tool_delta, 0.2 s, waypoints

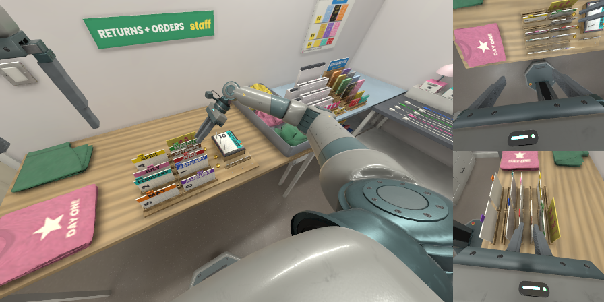R -132 495 519, -61 73 -32, -35 11 93, 26. L -325 184 209, 0 100 0, 89 0 46, 128. Base. Camera 1463, 0 75 66, 100 0 0

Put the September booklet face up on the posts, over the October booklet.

R501508528499491485500 L500500500500500500500 B500500500
